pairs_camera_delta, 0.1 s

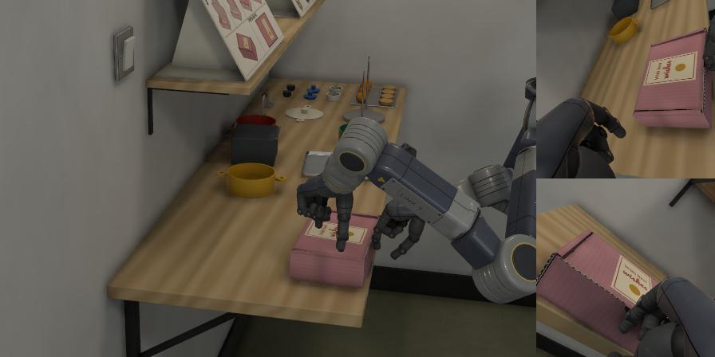R 234 138 1763, -38 82 42, -89 -45 9, 11, tips 15 28 125, 15 65 125, 6 43 74, -10 40 66, -21 39 60. L 106 92 1537, -2 91 42, 38 39 -84, 47, tips 15 -4 124, 15 -89 125, 7 -43 74, -10 -40 66, -22 -39 60. Base. Camera 799, 2 -93 -36

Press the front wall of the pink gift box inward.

R: position x=-12 y=-2 z=+2 rotation rx=+0.2 ry=-0.1 rz=+0.4 grip=+1 thumb thumb_x=+0 thumb_y=+0 thumb_z=+0 index index_x=+0 index_y=+0 index_z=+0 middle middle_x=+0 middle_y=+0 middle_z=-1 ring ring_x=+0 ring_y=+0 ring_z=+0 little little_x=+0 little_y=+0 little_z=+0 | L: position x=-2 y=+3 z=-17 rotation rx=+0.8 ry=-2.0 rz=+1.1 grip=+1 thumb thumb_x=+0 thumb_y=+0 thumb_z=+0 index index_x=+0 index_y=+0 index_z=+0 middle middle_x=+0 middle_y=+0 middle_z=+0 ring ring_x=+0 ring_y=+0 ring_z=+0 little little_x=+0 little_y=+0 little_z=+0 | base forward=+0 left=+0 turn_left=+0.0
